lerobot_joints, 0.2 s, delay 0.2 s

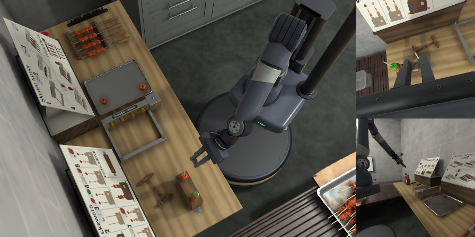R joints -9 19 110 113 -25 89, 533 -8 264, 66 -28 -70, -40 -92 0, 20. Torso joints 525. Base. Camera 904 178 1621, -31 -23 -92, -62 78 2
{"j1.pos": -9.4, "j2.pos": 18.7, "j3.pos": 110.3, "j4.pos": 112.9, "j5.pos": -24.9, "j6.pos": 89.3, "grip.pos": 18, "t1.pos": 525.2, "forward.pos": 0.0, "left.pos": 0.0, "turn_left.pos": 0.0}

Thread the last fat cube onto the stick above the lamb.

{"j1.pos": -6.7, "j2.pos": 23.3, "j3.pos": 105.0, "j4.pos": 114.6, "j5.pos": -23.2, "j6.pos": 85.7, "grip.pos": 12, "t1.pos": 525.2, "forward.pos": 0.0, "left.pos": -0.1, "turn_left.pos": 0.0}
